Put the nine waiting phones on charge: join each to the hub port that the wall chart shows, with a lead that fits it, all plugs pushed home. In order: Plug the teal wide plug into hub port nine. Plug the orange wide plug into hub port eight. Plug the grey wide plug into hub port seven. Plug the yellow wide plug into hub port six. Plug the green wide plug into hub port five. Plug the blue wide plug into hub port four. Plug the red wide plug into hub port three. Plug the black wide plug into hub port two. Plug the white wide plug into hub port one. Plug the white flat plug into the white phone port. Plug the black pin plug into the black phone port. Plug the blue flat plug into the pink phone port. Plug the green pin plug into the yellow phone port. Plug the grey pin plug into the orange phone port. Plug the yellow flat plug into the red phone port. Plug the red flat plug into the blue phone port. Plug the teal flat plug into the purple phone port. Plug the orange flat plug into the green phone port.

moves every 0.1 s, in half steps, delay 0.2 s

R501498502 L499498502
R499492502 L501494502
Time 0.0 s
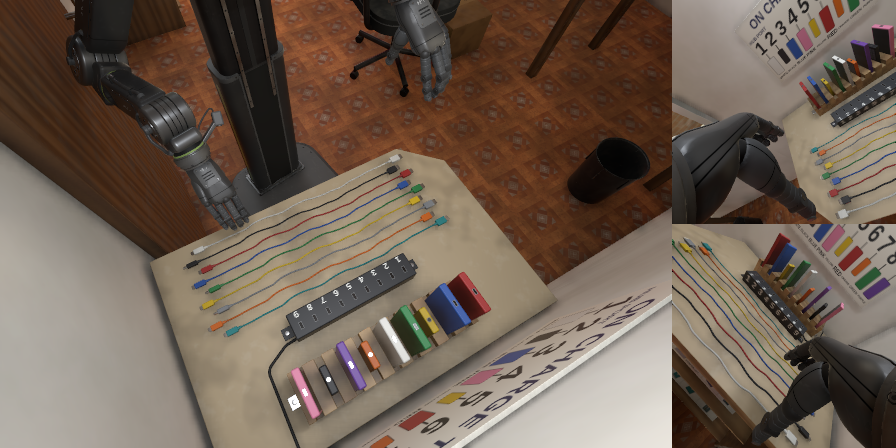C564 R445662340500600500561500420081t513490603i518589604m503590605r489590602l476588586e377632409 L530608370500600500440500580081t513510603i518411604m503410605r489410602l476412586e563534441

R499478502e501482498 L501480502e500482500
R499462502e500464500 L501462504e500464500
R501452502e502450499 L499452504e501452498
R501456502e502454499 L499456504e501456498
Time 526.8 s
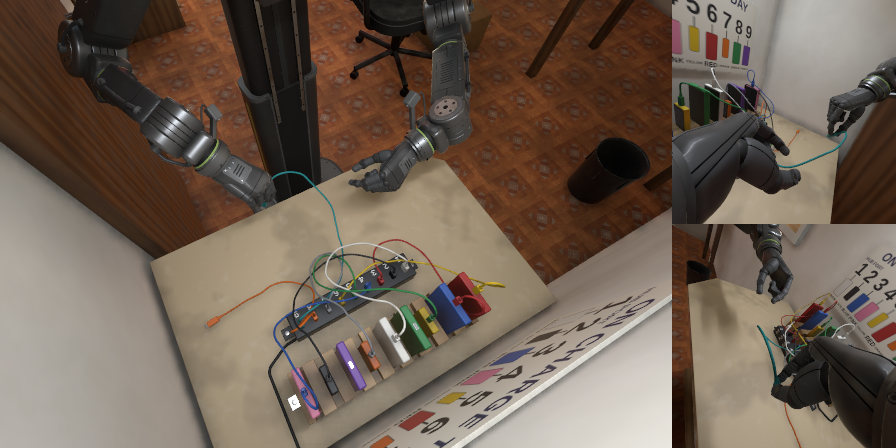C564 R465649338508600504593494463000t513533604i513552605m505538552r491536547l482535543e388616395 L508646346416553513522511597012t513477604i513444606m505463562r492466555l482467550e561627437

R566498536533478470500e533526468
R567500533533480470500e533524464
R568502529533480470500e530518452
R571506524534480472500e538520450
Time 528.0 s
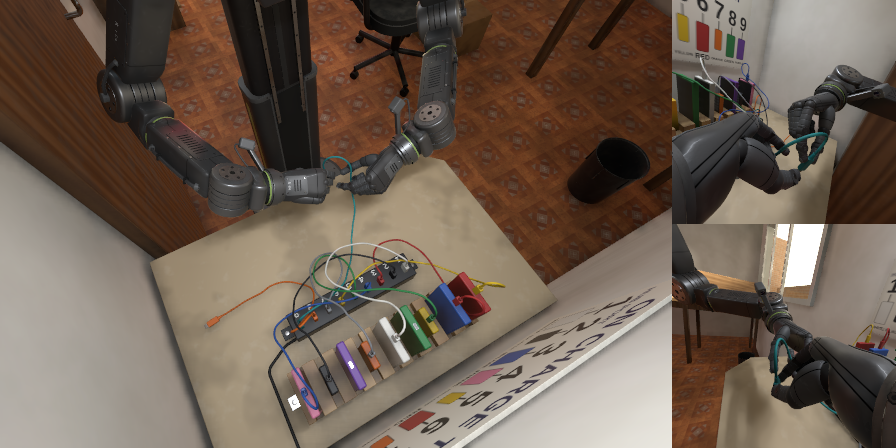C564 R493651348537577552593468483000t513533604i513552605m505538552r491536547l482535543e403626380 L502651348416553513522510597012t513477604i513444606m505463562r492466555l482467550e558629438

Rt501509497
Ri501491497 L501498502
hold
hold
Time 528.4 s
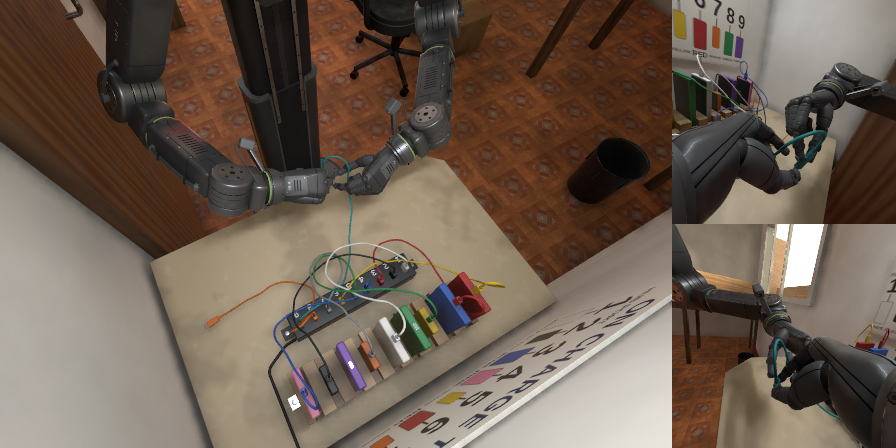C564 R493651348537577552593468482000t512532604i513552605m505538552r491536547l482535543e404626380 L501652348416553513522510597012t513477604i513444606m505463562r492466555l482467550e557630438

R499500502
R497500503
hold
hold
hold
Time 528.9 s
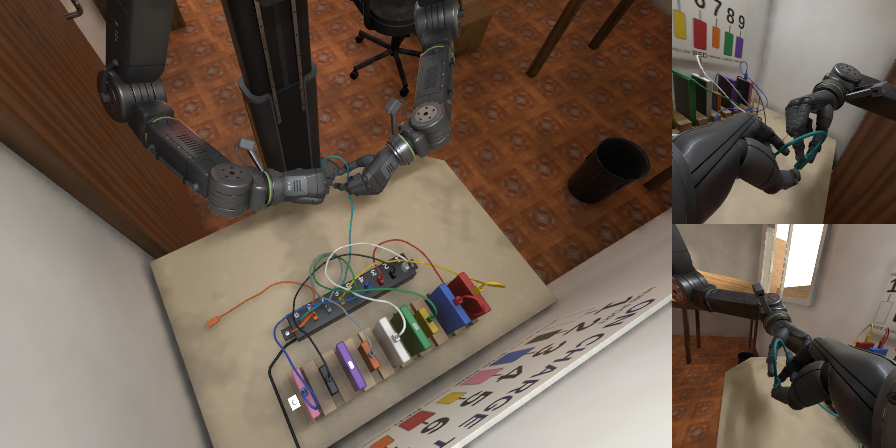C564 R493651348537577552593468482000t512532604i513552605m505538552r491536547l482535543e403626380 L501652348416553513522510597012t513477604i513444606m505463562r492466555l482467550e557630438

L487506506497498503500t500499500i500502499
L477514506494494508500i500501500
L471518506492494508500
L472516506493494506500
L483510505
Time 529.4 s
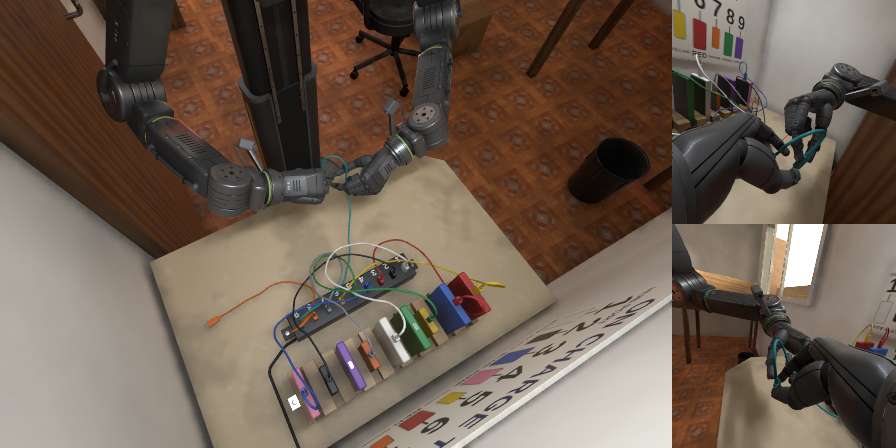C564 R493651348537577552593468482000t512532604i513552605m505538552r491536547l482535543e403626380 L499653348415552512521512597011t513477604i513445605m505463562r492466555l482467550e556630438

L491504505
hold
Lt500498500i500504500
Lt500496500i500506500
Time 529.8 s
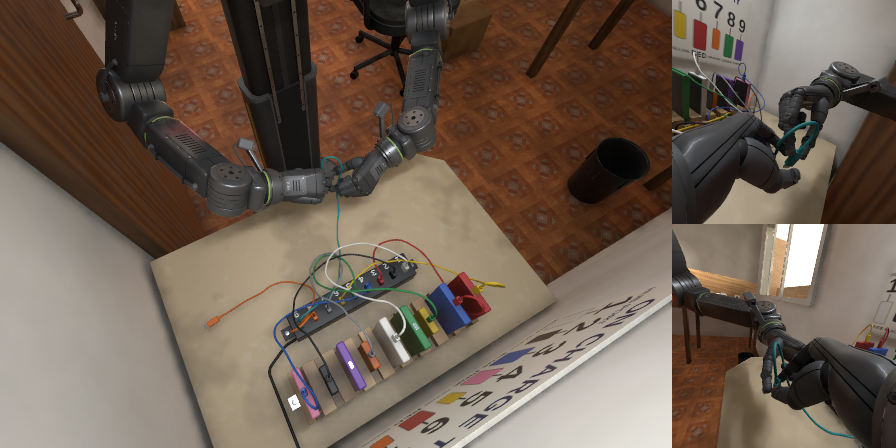C564 R493651349537577552593468482000t512532604i513552605m505538552r491536547l482535543e403626380 L496655349414550508518515597011t513477604i513444606m505463562r492466555l482467550e552632440

Li500506500
Lt500496500i501506500
Lt500497500i501506500
Lt500497500i501506499
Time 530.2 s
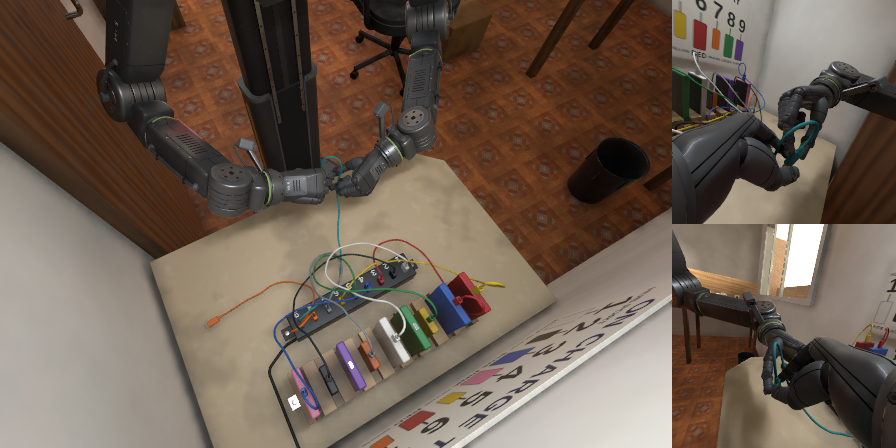C564 R493651349537577552593468482000t512532604i513552605m505538552r491536547l482535543e403626380 L496655349414550508518515597005t513474604i513449606m505463562r492466555l482467550e552632440

Lt500496500i501507499
Lt500499500i501504499
Lt500494498i501509497m500500499r500500499l500500499
Lt500491497i501511496m500500497r500500497l500500498
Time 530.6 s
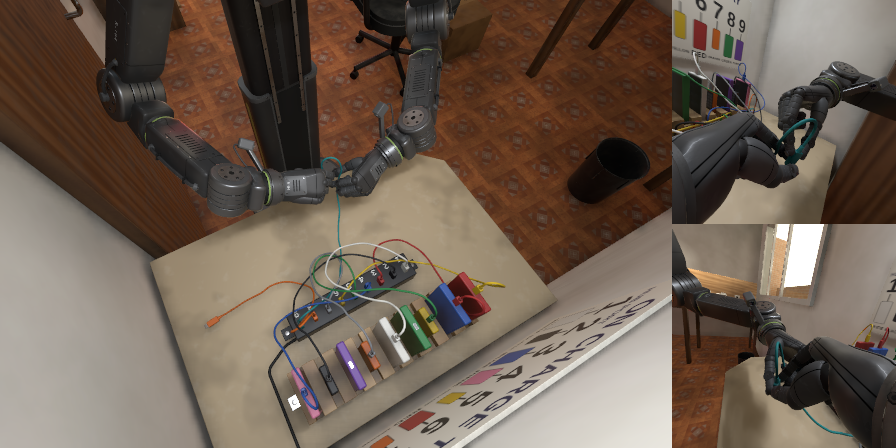C564 R493651349537577552593468482000t512532604i513552605m505538552r491536547l482535543e403626380 L496655349414550508518515597000t513471605i514454606m505463562r492466555l482467550e552632440

Rt501511496i502490497
Rt501513495i502488496 Lm500500497l501500498
Rt501515494i502486495 Lm500500497r500500498l501500498
Rt502517493i502484494 Lt500490497r500500498
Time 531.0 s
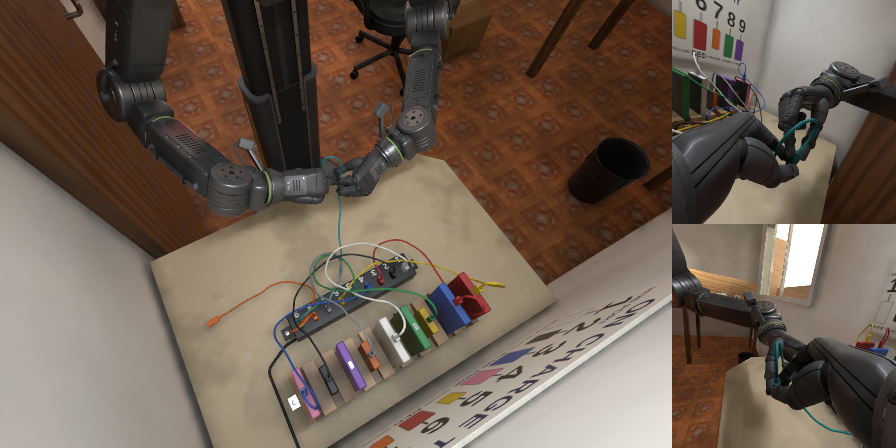C564 R493651349537577552593468483001t512532604i513552605m505538552r491536547l482535543e403626380 L496655349414550508518515597000t513472605i514457605m505463559r492466553l482467548e552632440

Rt502519492i503482493
Rt502520491i503480492 Lm500500498r500500498l500500498
hold
hold
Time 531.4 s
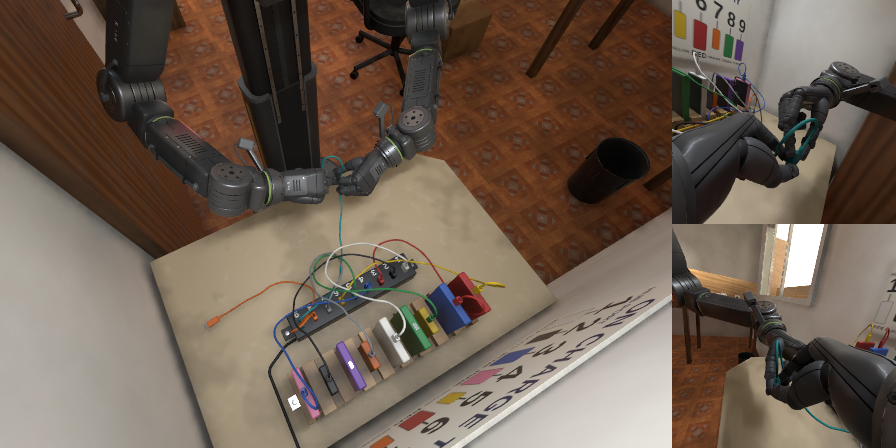C564 R493651349537577552593468483000t512533604i513552605m505538552r491536547l482535543e403626380 L496655349414550508518515597000t513472605i514457605m506463557r492466551l483467546e552632440

Rt502519492
Rt501509497i502491497
Rt500499500i499500500 Lm500500499r499499499l500499500
Ri499501500
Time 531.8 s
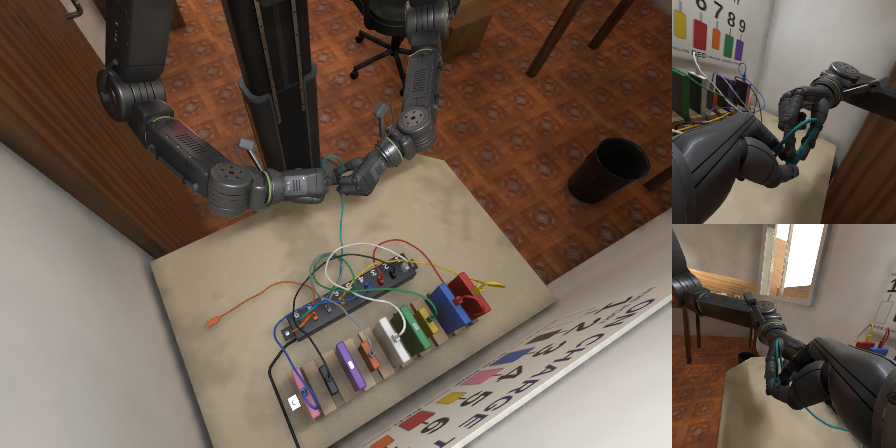C564 R493651349537577552593468483000t512533604i513551605m505538552r491536547l482535543e403626380 L496655349414550508518515597000t513472605i514457605m506463555r492467549l482467545e552632440

Rt500499500i499502500
Rt500499500i500503500
Rt500498500i500504500 Lr500499499l500499499
Rt500497499i499505500
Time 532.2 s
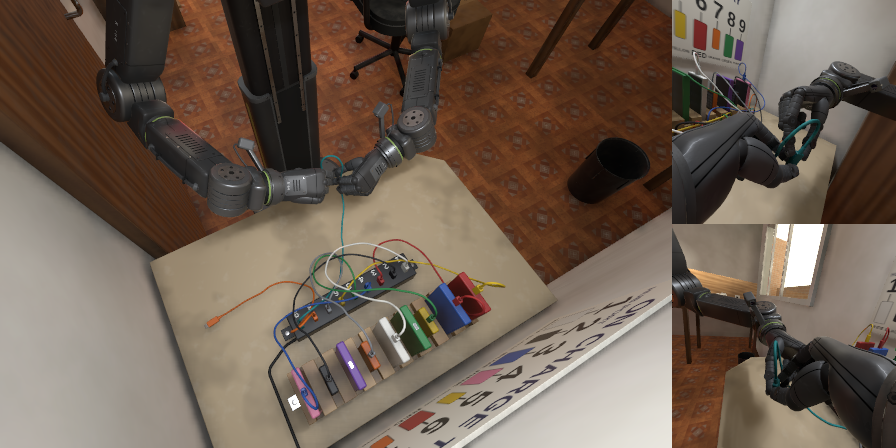C564 R493651349537577552593468483003t512530604i513552605m505538552r491536547l482535543e403626380 L496655349414550508518515597000t513472605i514457605m506463554r491466549l482466545e552632440

Ri499505500
Rt500499500i499505500
Ri499505500
R501498504490502503500i499505501
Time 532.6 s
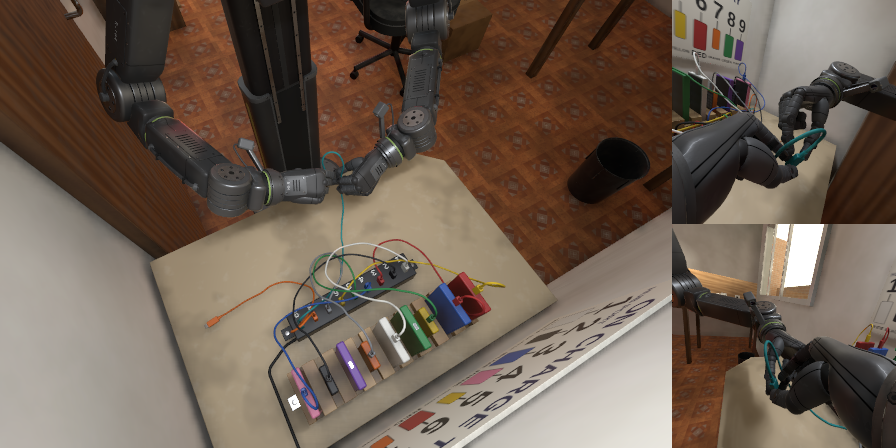C564 R493651349537577552593468483006t512528604i513554605m505538552r491536547l482535543e403626380 L496655349414550508518515597000t511472605i514457605m506463554r491465548l482465544e552632440

R502496506475504507500i498505501
R503494510461506511500i498505501
R505494511456506512500i498505501
R505494511454506513500i499505501
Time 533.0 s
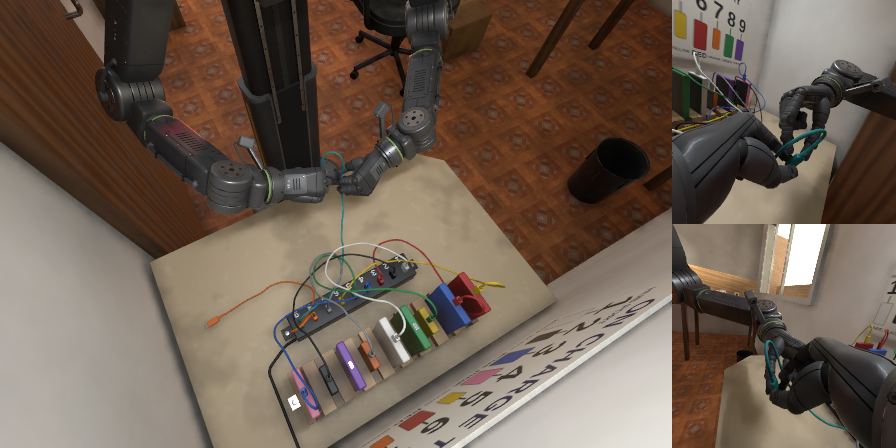C564 R493651349536580548593468483007t512527604i513556605m505538552r491536547l482535543e402626381 L496655349414550508518515597000t511472605i514457605m506463554r491465548l482465544e552632440

R505494511452506513500
R503496510461506511500
R502496506477504506500
hold
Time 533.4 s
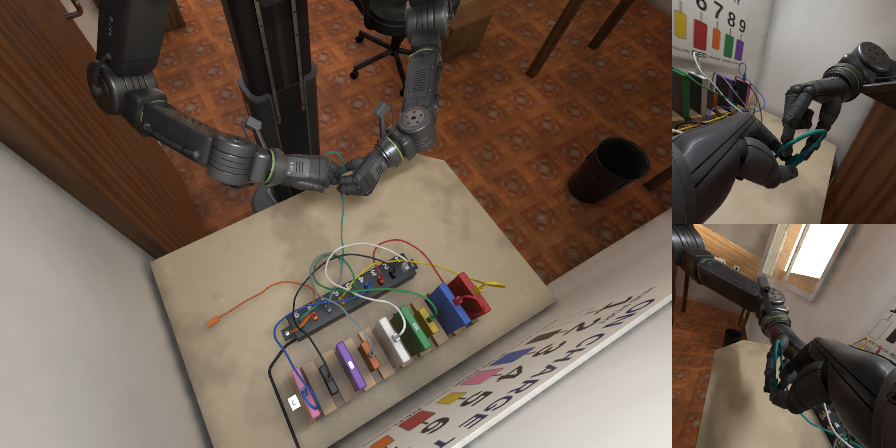C564 R493651349530592524595472488008t512527604i512557605m505538552r491536547l482535543e399624384 L496655349414550508518515597000t511472605i514457605m506463554r491465548l482465544e552632440

hold
Ri499502500
hold
R501500504496502501500
R502500508487508499500
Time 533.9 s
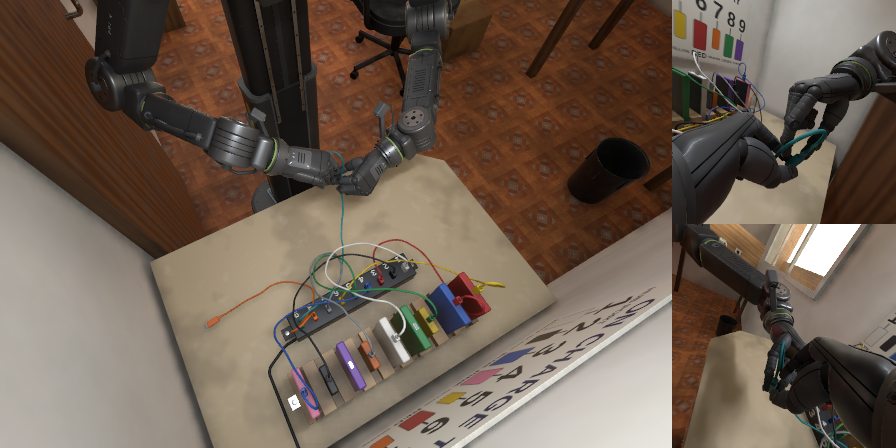C564 R493651349528595515596474489008t512527604i512558605m505538552r491536547l482535543e399624386 L496655349414550508518515597000t511472605i514457605m506463554r491465548l482465544e552632440

R503500512477514500500i500501501
R502500516470520498500
R502500516470520498500i500501500
R501500512479514500500
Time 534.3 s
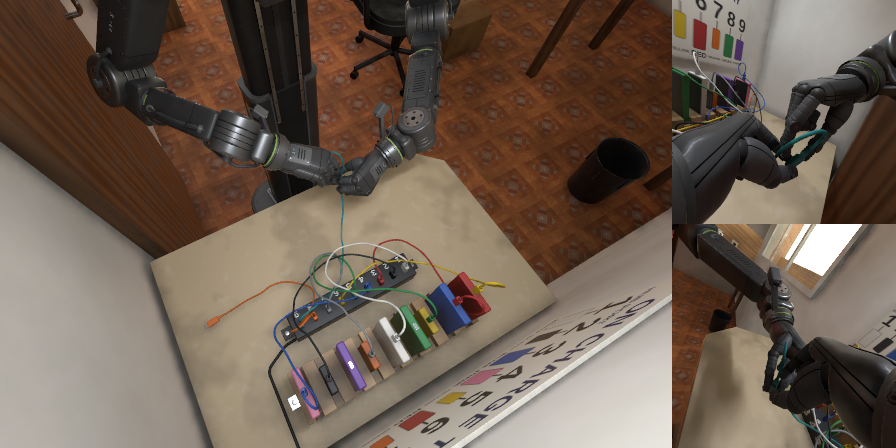C564 R493651350528596506595473486008t512527604i512558606m505538552r491536547l482535543e398624389 L496655349414550508518515597000t511472605i514457605m506463554r491465548l482465544e552632440

Ri500498499
Ri500496500
hold
Rt500498500m500499502r500500501l500500501
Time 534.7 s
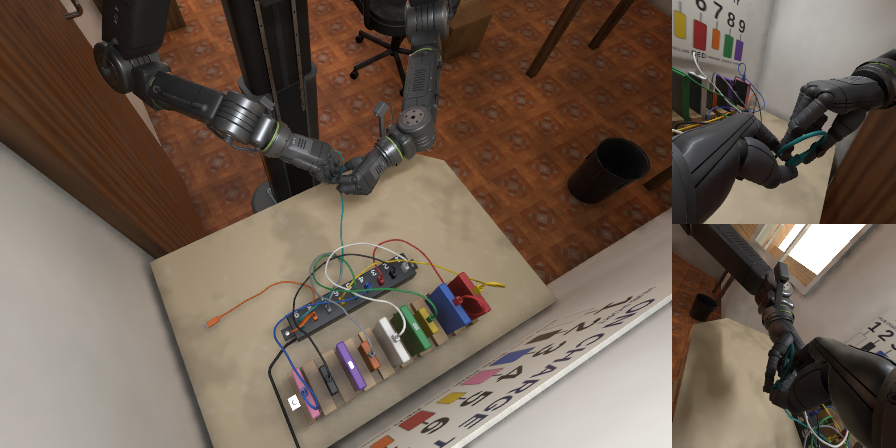C564 R494651351528596493594471482008t512527604i512558605m505538552r491536547l482535543e399625398 L496655349414550508518515597000t511472605i514458605m506463554r491465548l482465544e552632440

Rt500497500m500499505r500499503l500499503
R499498504498502499500m500499504r500498506l501497504
R499498504495504497500t500499500i500498499m500499506r500498508l501498505
R499498504t501504500i501493499m500500506l501499505
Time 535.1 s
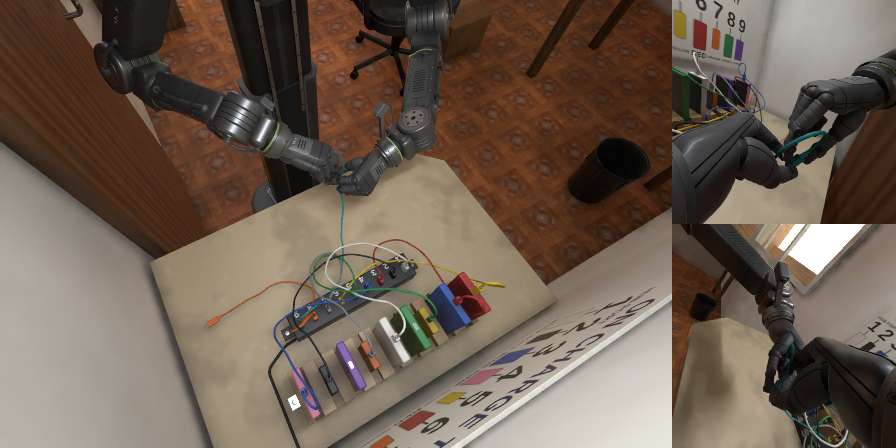C564 R494651351528596493594471482008t512525604i512555606m505537555r491536549l481534545e399625398 L496655349414550508518515597000t511472605i514458605m506463554r491465548l482465544e552632440

R499498504496502499500i501494500
Rt500504500
Rt500504500i500499500
R499500502t500503499i500495498
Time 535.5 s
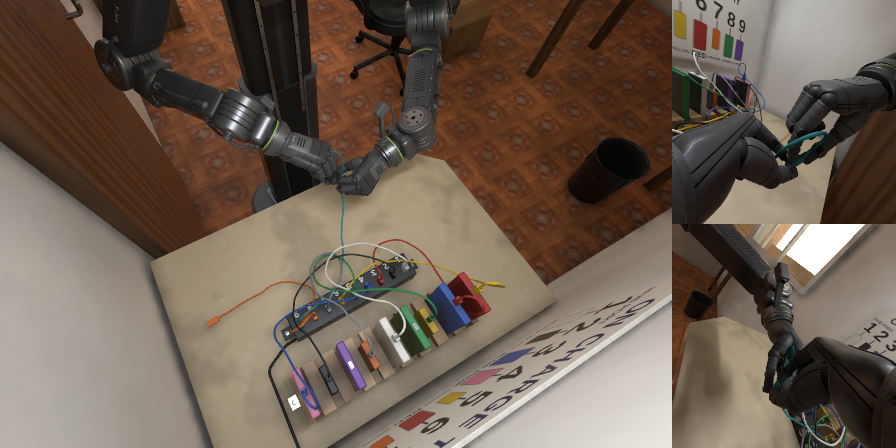C564 R494651351529595490593469481003t513528604i513551606m505537562r491534556l482533550e399624400 L496655349414550508518515597000t511472605i514458605m506463554r491465548l482465544e552632440

Rt501510497i502488496m500500498r500500498l500500498
Rt502516494i503482493m500500497l501500498
Rt502516494r500500497l501500498
Rt502517493i503483493m500500497l501500498
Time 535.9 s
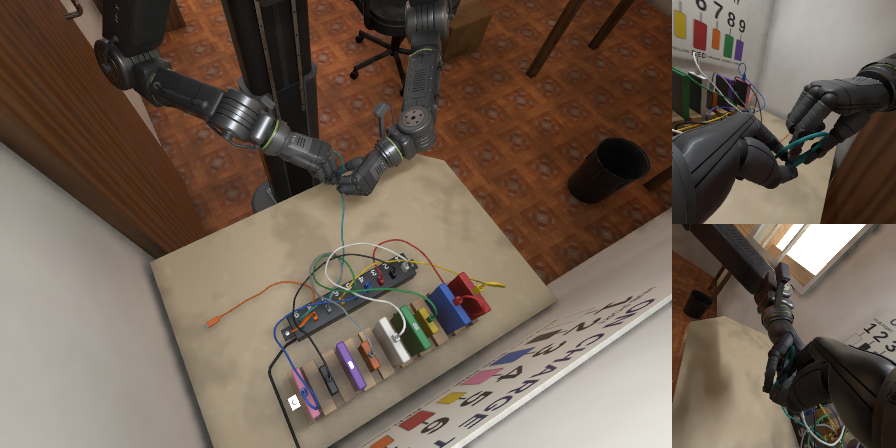C564 R494651351529595489593469482001t513529604i513549605m505537561r491534555l482533549e399624401 L496655349414550508518515597000t511472605i514458605m506463554r491465548l482465544e552632440

Rr500500498
Rm500500497r500500498l500500498
Rt502516494r500500498l500500498
hold
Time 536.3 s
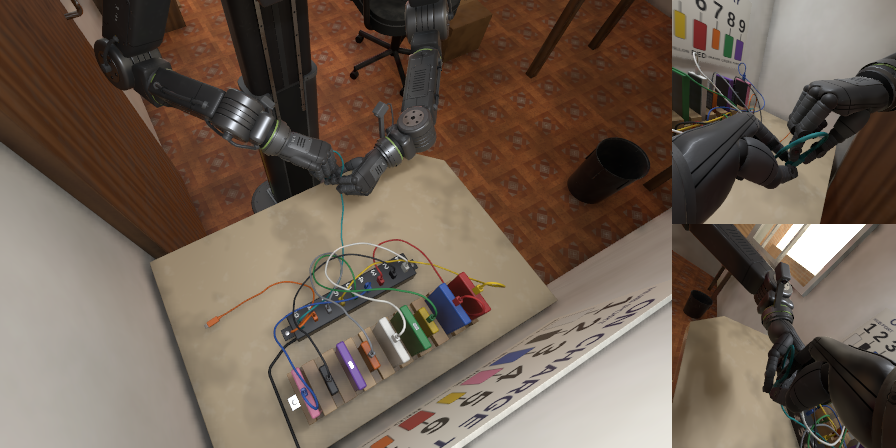C564 R494651351529595489593469482001t513530604i513549605m506537557r491534552l482533547e399624401 L496655349414550508518515597000t511472605i514458605m506463554r491465548l482465544e552632440

Rm500500498r500500498l500501498
hold
Lt502495498i500501499m500500502r500500502l500500501
Rm500500498r500501498l500501499 Lt502504500i499489501m500500505r500501505l500501503
Lt501509500i498481501m500499506l501502505
Lt501509500i498481499m500500505
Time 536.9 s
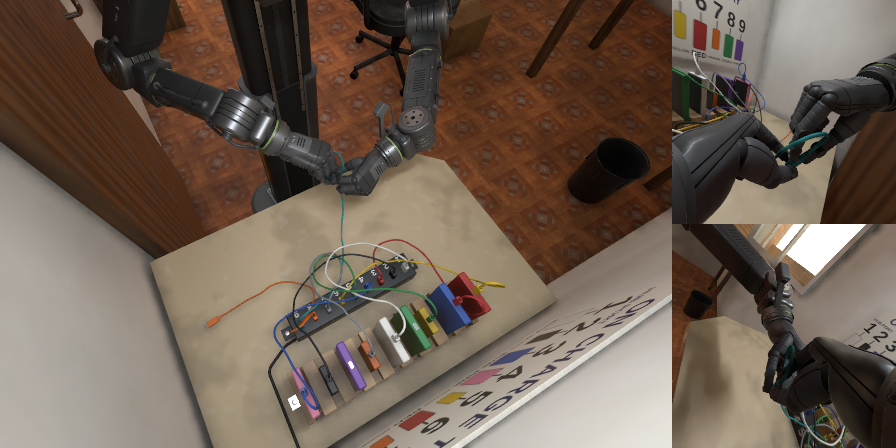C564 R494651351529595489593469482001t513530604i513549605m506537555r492534549l482534544e399624401 L496655349414550508518515597000t511473605i514458605m506463554r491465548l482465544e552632440

Li499488498m500501504r500500502l500501503
Li500496499m500500501r500500502
Lt500501500m500500501
L502496501r500500502
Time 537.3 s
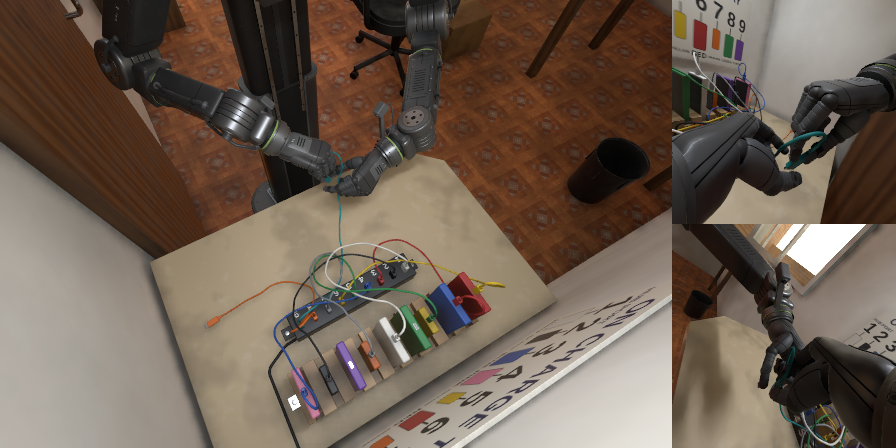C564 R493651351529595489593469482001t513530604i513549605m506537553r492535548l482534543e399624401 L496655349414550508518515597018t512481605i512440605m506463561r492466553l482467549e552632440

Rm500501500r500501499l500501499 L515488502
L534474501500498500500
L554454501502494499500
R500494500500498500500 L569438503506490498500
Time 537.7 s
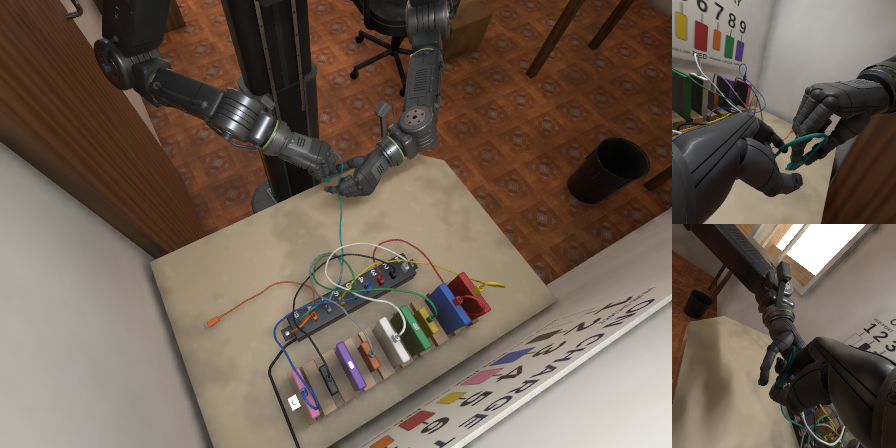C564 R493651351529595489593469482001t513530604i513549605m506538553r492535547l482535543e399624401 L497654349414550508518515597019t512483605i513439605m506463562r492466556l482468550e553632440

R499476490497494497500 L576422506507484496500
R499452475494488493500e490494457 L574416511509480495500
R508428456490482488500e494496427 L565418511509478495500
R523412440489478484500 L545428512511478495500
